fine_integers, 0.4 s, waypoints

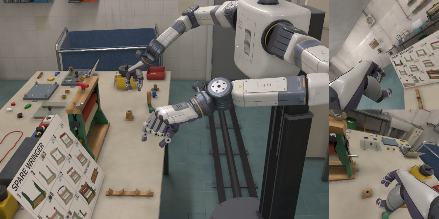R 522 -360 151, 14 25 -96, 66 -74 -10, 44, tips 15 18 124, 24 77 125, 6 76 126, -9 40 66, -21 39 59. L 574 441 337, 50 4 -87, -86 -7 -50, 25, tips 15 -19 124, 15 -75 126, 6 -43 74, -10 -40 66, -22 -39 60. Base. Camera 727 1323 882, -18 -87 -45, -98 21 -2
52204,-35956,15068,-27477,-10191,-3281,4383,1475,1757,12421,2382,7671,12546,627,7608,12569,-948,4019,6604,-2106,3888,5922,57387,44103,33671,-19984,18380,-4948,2514,1505,-1888,12424,1522,-7464,12557,620,-4341,7385,-998,-3992,6581,-2165,-3941,5952,0,0,0

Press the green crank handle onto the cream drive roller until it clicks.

46614,-34699,9028,-29428,-4072,-1073,4451,1444,1720,12433,2379,7672,12614,629,7594,12567,-948,4012,6599,-2163,3884,5928,57404,44110,33663,-19984,18379,-4960,2573,1512,-1897,12425,1526,-7477,12575,619,-4349,7404,-999,-3992,6549,-2124,-3944,5930,-2,-2,-3
